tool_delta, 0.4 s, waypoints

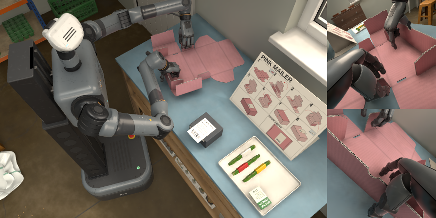R -52 1263 955, -13 99 -6, 88 14 46, 54, tips 16 -2 124, 28 94 125, 6 44 75, -13 40 67. L 22 1228 1157, -20 97 -13, -34 6 94, 29, tips 17 -24 123, 26 -70 124, 6 -70 125, -15 -70 121. Base. Camera 1288, -6 86 51, 100 7 0

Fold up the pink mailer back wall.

R497498508505499500494t501506501i500493501m500500498r500500498 L485499499500503500501t500501500i500500500m500500500r500500500 B500500499
